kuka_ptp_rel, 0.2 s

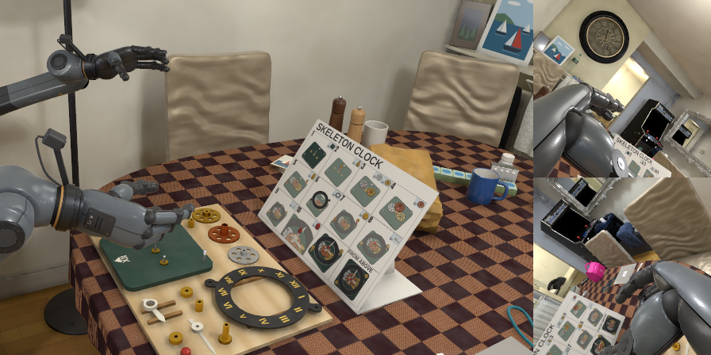R joints -43 30 76 142 -104 57 -84, 348 -455 320, 93 33 -17, 28 -93 -23, 39, tips 17 7 124, 27 80 125, 6 44 75, -13 40 67. L joints 23 53 -11 109 -77 18 -143, 581 99 358, 21 -98 -3, -94 -19 -30, 96, tips 17 13 122, 29 -106 123, 6 -107 125, -18 -107 121. Torso joints 528. Base. Camera -12 -1092 736, 59 68 -44, 79 -61 11

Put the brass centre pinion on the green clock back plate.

R: PTP_REL {A1 3.39, A2 12.77, A3 -5.92, A4 -3.30, A5 -11.00, A6 4.28, A7 11.89}
R: GRIP(22.1)
R: SET_thumb({thumb_x 0.0, thumb_y 6.8, thumb_z 0.0})
R: SET_index({index_x -0.7, index_y -7.9, index_z 0.1})
L: PTP_REL {A1 -0.05, A2 -0.03, A3 0.06, A4 0.00, A5 0.06, A6 0.04, A7 -0.08}
